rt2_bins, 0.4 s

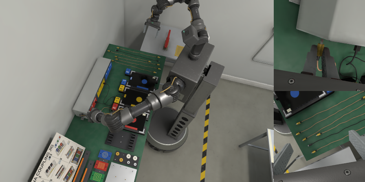R 481 -294 363, 0 34 -94, 100 0 0, 110. L 561 492 68, 35 -33 -87, 23 -88 43, 11. Base. Camera 10 875 1475, 22 -46 -86, -87 -50 5

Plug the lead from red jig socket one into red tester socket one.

0 128 128 128 128 128 128 0 133 130 128 130 128 130 255 128 128 128
